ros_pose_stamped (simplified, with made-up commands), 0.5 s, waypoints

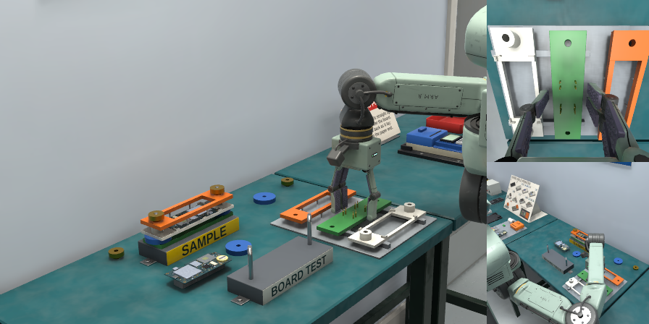R 595 -126 36, 0 0 -100, 100 6 0, 64. Base. Camera -220 976 616, 68 -66 -33, -71 -71 -4
pose: {position: {x: 0.5950, y: -0.1263, z: 0.0362}, orientation: {x: -0.686, y: -0.728, z: -0.001, w: 0.000}}
gripper: {position: 0.0645}
base: {forward: 0.0000, left: 0.0000, turn_left: 0.000}

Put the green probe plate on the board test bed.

pose: {position: {x: 0.5950, y: -0.1263, z: 0.0352}, orientation: {x: -0.686, y: -0.728, z: -0.001, w: 0.000}}
gripper: {position: 0.0445}
